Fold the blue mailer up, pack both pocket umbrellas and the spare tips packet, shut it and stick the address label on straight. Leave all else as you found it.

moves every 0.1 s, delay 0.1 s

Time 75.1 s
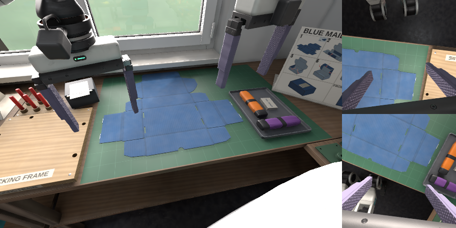C544 R545553336500600500591500542128e604492290 L460567316500600500409500458128e407510263 E474545

hold
B497500505
B491500517
B482499533
R499499499 L499499499 B474499548
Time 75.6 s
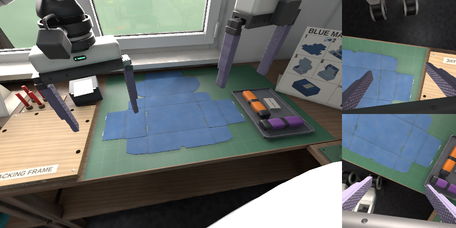C545 R545553336500600500591500542128e605492289 L460568316500600500409500458128e407510265 E474545

B469499559
L499500499 B465498566
R499500500 B464498568
B465498565
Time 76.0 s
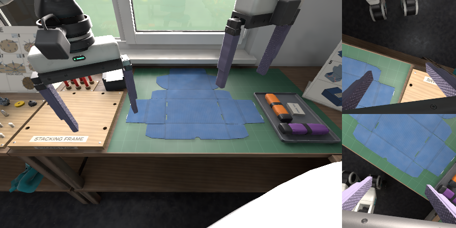C544 R544553336500600500591500542128e605491289 L459568316500600500409500458128e407510268 E474545

B469498558
B475498547
B483499533
R501501501 B492500517
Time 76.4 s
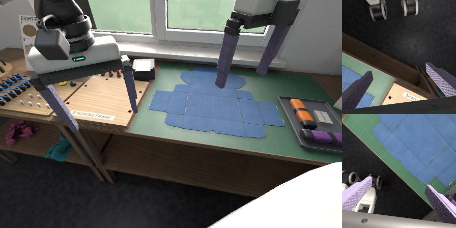C544 R544553336500600500591500542128e604491290 L459567316500600500409500458128e406510266 E474545

R502501501 L501500501 B498500501
B499500487
R501500500 B497500474
L501500500 B494500462
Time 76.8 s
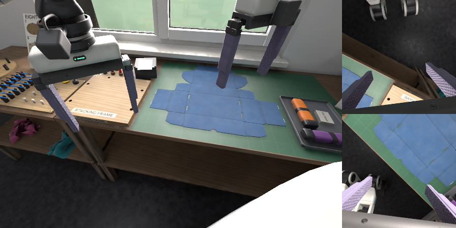C545 R545553336500600500591500542128e603492291 L460567316500600500409500458128e406510262 E474545

L501500500 B492500451
R501500500 B491501442
R501500499 L501500500 B490501434
R501500499 B489501429
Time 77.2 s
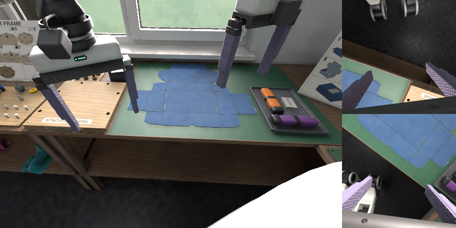C544 R545553336500600500591500542128e602492293 L460568316500600500409500458128e405510261 E474545

B489501426
B489501425
B489500426
B490500430
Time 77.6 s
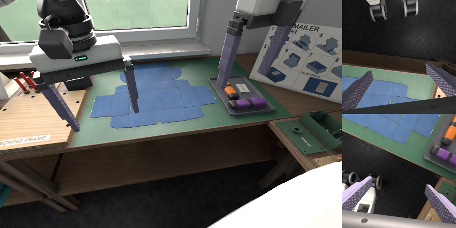C544 R545553335500600500591500542128e602492293 L460568316500600500409500458128e405510261 E474545

B491501436
B492501444
B493500454
B495500465
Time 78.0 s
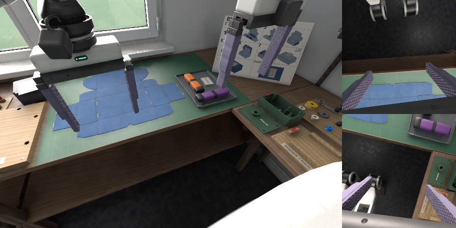C544 R545553335500600500591500542128e603492292 L460568316500600500409500458128e406510262 E474545

R499500501 B497500477
L498500500 B499500489
R498500500 B506500498
R499500500 B520500501
